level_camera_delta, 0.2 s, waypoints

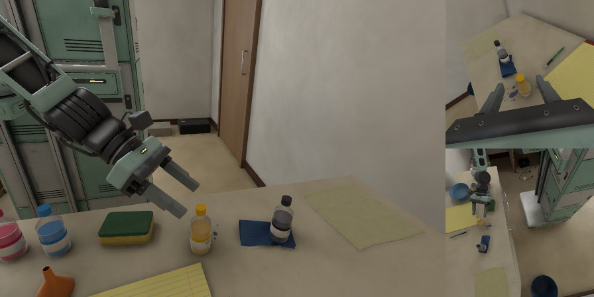R -55 247 321, 80 59 -14, -18 0 -98, 66. Camera 1166, 2 42 91, 100 -5 0

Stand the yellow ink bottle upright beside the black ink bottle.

R502504500
